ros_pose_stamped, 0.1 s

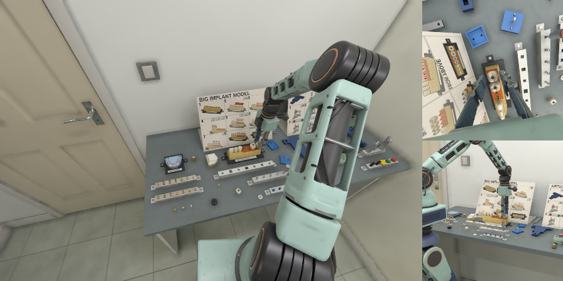R 570 -135 92, 1 0 -100, -97 -25 -1, 39. Base. Camera -1 133 741, 67 -2 -74, -3 -100 0
pose: {position: {x: 0.5696, y: -0.1355, z: 0.0923}, orientation: {x: -0.789, y: 0.614, z: -0.002, w: 0.003}}
gripper: {position: 0.0389}
base: {forward: 0.0000, left: 0.0000, turn_left: 0.000}

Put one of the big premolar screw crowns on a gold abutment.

pose: {position: {x: 0.5776, y: -0.1474, z: 0.1064}, orientation: {x: -0.794, y: 0.607, z: 0.000, w: 0.001}}
gripper: {position: 0.0349}
